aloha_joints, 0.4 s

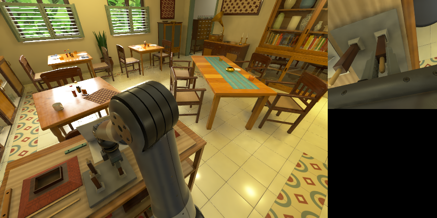R joints -11 23 102 0 56 102, 424 75 139, -1 0 -100, -100 1 1, 17. Torso joints 498. Base. Camera 11 102 719, 65 -48 -59, -59 -80 0
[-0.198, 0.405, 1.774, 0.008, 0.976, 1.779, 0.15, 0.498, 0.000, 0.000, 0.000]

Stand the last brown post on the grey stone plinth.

[-0.200, 0.400, 1.778, 0.004, 0.971, 1.783, 0.30, 0.497, 0.000, 0.000, 0.000]
